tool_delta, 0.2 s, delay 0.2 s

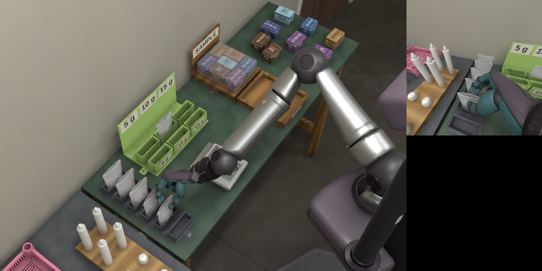R -108 1389 766, -33 82 -46, -81 0 59, 21, tips 15 29 124, 24 65 125, 6 65 125, -10 40 66, -21 39 60. Base. Camera 1497, 0 81 59, 100 0 0

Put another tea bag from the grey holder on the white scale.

R492500514500500500487t500507500i500492500m500493500r500500500l500500500 B500500500
